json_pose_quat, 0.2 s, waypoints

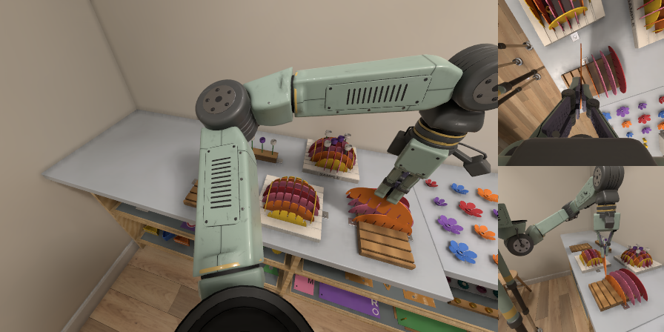R 489 -330 172, 0 0 -100, 71 -70 0, 1. Base. Camera 238 -5 514, 72 -4 -70, -6 -100 0
{"arm": {"position": [0.489, -0.330, 0.172], "rotation": [0.001, 0.922, 0.388, -0.001], "gripper": 0.001}, "base": [0.000, 0.000, 0.000]}

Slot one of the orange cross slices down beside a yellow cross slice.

{"arm": {"position": [0.499, -0.311, 0.172], "rotation": [0.001, 0.949, 0.314, -0.001], "gripper": 0.000}}
